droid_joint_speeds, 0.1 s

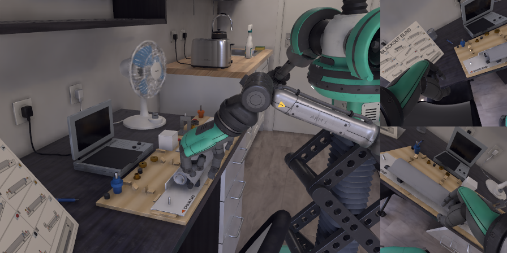R joints 25 44 -56 132 6 -84 84, 389 -82 79, 4 20 -98, 97 -24 -1, 13, tips 15 27 124, 15 66 125, 6 44 74, -10 40 66, -22 39 59. L joints 16 58 1 107 72 -73 4, 493 342 199, -6 -19 -98, -97 24 1, 13, tips 15 -27 125, 15 -66 125, 6 -44 75, -10 -41 66, -22 -39 60. Torso joints 267. Base. Camera 545 948 511, -4 -94 -33, -100 5 0

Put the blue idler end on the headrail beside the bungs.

[0.00, -0.01, 0.00, -0.01, 0.00, 0.00, 0.00, 0.87, 0.000, 0.000, 0.000, 0.000, 0.000, 0.000, 0.000, 0.000, 0.000, 0.000, 0.000, 0.000, 0.000, 0.000, 0.000, 0.00, 0.00, 0.00, -0.01, 0.00, 0.00, -0.01, 0.87, 0.000, 0.000, 0.000, 0.000, 0.000, 0.000, 0.000, 0.000, 0.000, 0.000, 0.000, 0.000, 0.000, 0.000, 0.000, 0.000, 0.064, 0.228, 0.31]
